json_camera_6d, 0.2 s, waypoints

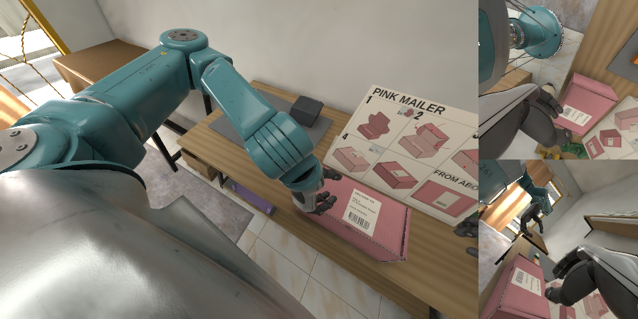R 437 155 299, -31 13 94, -48 -87 -4, 30, tips 15 25 124, 21 70 126, 4 69 126. L 203 61 353, 89 -5 45, 15 -90 -41, 34, tips 15 -22 124, 21 -72 125, 4 -72 125. Base. Head 40 54. Camera 538, 0 -58 -81
{"right": {"position": [0.437, 0.155, 0.299], "rotation": [-0.819, 0.467, -0.332, -0.483, -0.875, -0.038], "gripper": 0.030, "thumb": [0.015, 0.025, 0.124], "index": [0.021, 0.070, 0.126], "middle": [0.004, 0.069, 0.126]}, "left": {"position": [0.203, 0.061, 0.353], "rotation": [-0.423, -0.430, 0.798, 0.150, -0.901, -0.406], "gripper": 0.034, "thumb": [0.015, -0.022, 0.124], "index": [0.021, -0.072, 0.125], "middle": [0.004, -0.072, 0.125]}, "base": [0.000, 0.000, 0.000], "head": [0.698, 0.948]}

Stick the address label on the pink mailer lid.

{"right": {"position": [0.441, 0.159, 0.289], "rotation": [-0.817, 0.467, -0.337, -0.484, -0.874, -0.039], "gripper": 0.030, "thumb": [0.015, 0.025, 0.124], "index": [0.021, 0.070, 0.126], "middle": [0.004, 0.070, 0.125]}, "left": {"position": [0.203, 0.061, 0.353], "rotation": [-0.424, -0.430, 0.797, 0.150, -0.902, -0.406], "gripper": 0.035, "thumb": [0.015, -0.021, 0.124], "index": [0.021, -0.072, 0.125], "middle": [0.004, -0.072, 0.125]}, "base": [0.000, 0.000, 0.000], "head": [0.698, 0.948]}
